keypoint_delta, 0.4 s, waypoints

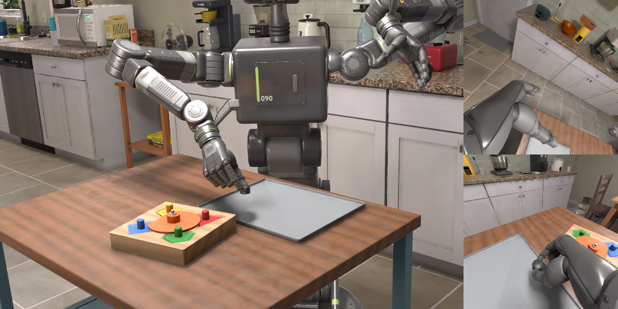R -2 510 1422, 55 83 -8, -15 0 -99, 10, tips 15 29 124, 16 63 126, 7 45 62, -10 43 56, -22 42 51. L 407 255 1505, -42 53 -73, -90 -36 25, 96, tips 15 12 123, 21 -106 124, 4 -106 125, -13 -107 122, -28 -104 102. Base. Camera 595, -2 29 96, 100 6 0

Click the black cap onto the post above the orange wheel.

R435490479492500447483500471t503518495i503482494m500500500r500500500l500500500 L500500500499500500499500500 B500500500
